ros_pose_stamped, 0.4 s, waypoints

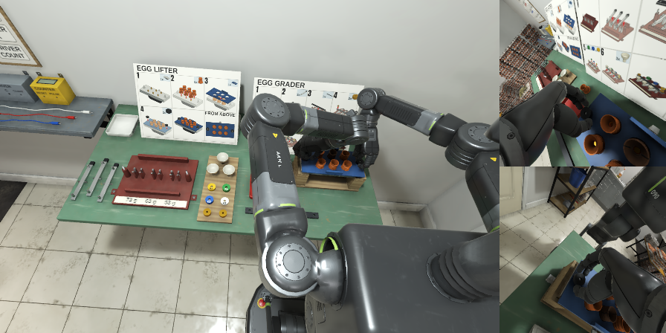R 476 -103 127, 1 0 -100, -100 -10 -1, 26, tips 15 26 124, 24 67 125, 6 68 125, -10 43 56, -22 42 51. L 477 97 128, 1 0 -100, -34 -94 0, 26, tips 16 -26 124, 25 -66 125, 6 -68 125, -10 -43 56, -22 -41 51. Base. Camera -103 303 842, 58 0 -81, 6 -100 4
right_pose: {position: {x: 0.4762, y: -0.1033, z: 0.1273}, orientation: {x: -0.741, y: 0.671, z: -0.002, w: 0.004}}
right_gripper: {position: 0.0265}
right_thumb: {thumb_x: 0.0146, thumb_y: 0.0261, thumb_z: 0.1242}
right_index: {index_x: 0.0239, index_y: 0.0669, index_z: 0.1251}
right_middle: {middle_x: 0.0063, middle_y: 0.0682, middle_z: 0.1252}
right_ring: {ring_x: -0.0104, ring_y: 0.0430, ring_z: 0.0556}
right_little: {little_x: -0.0221, little_y: 0.0417, little_z: 0.0507}
left_pose: {position: {x: 0.4772, y: 0.0967, z: 0.1279}, orientation: {x: -0.985, y: 0.174, z: -0.003, w: 0.001}}
left_gripper: {position: 0.0263}
left_thumb: {thumb_x: 0.0156, thumb_y: -0.0259, thumb_z: 0.1243}
left_index: {index_x: 0.0246, index_y: -0.0662, index_z: 0.1253}
left_middle: {middle_x: 0.0059, middle_y: -0.0682, middle_z: 0.1250}
left_ring: {ring_x: -0.0104, ring_y: -0.0427, ring_z: 0.0559}
left_little: {little_x: -0.0219, little_y: -0.0415, little_z: 0.0511}
base: {forward: 0.0000, left: 0.0000, turn_left: 0.000}

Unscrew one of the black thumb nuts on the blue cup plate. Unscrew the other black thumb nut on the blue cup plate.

right_pose: {position: {x: 0.4764, y: -0.1048, z: 0.1329}, orientation: {x: -0.341, y: 0.940, z: -0.001, w: 0.007}}
right_gripper: {position: 0.0280}
right_thumb: {thumb_x: 0.0147, thumb_y: 0.0254, thumb_z: 0.1242}
right_index: {index_x: 0.0238, index_y: 0.0684, index_z: 0.1250}
right_middle: {middle_x: 0.0063, middle_y: 0.0686, middle_z: 0.1252}
right_ring: {ring_x: -0.0104, ring_y: 0.0410, ring_z: 0.0596}
right_little: {little_x: -0.0221, little_y: 0.0407, little_z: 0.0547}
left_pose: {position: {x: 0.4771, y: 0.0965, z: 0.1337}, orientation: {x: -0.788, y: 0.615, z: -0.001, w: 0.001}}
left_gripper: {position: 0.0286}
left_thumb: {thumb_x: 0.0155, thumb_y: -0.0242, thumb_z: 0.1243}
left_index: {index_x: 0.0245, index_y: -0.0687, index_z: 0.1253}
left_middle: {middle_x: 0.0059, middle_y: -0.0687, middle_z: 0.1250}
left_ring: {ring_x: -0.0104, ring_y: -0.0417, ring_z: 0.0599}
left_little: {little_x: -0.0209, little_y: -0.0395, little_z: 0.0561}
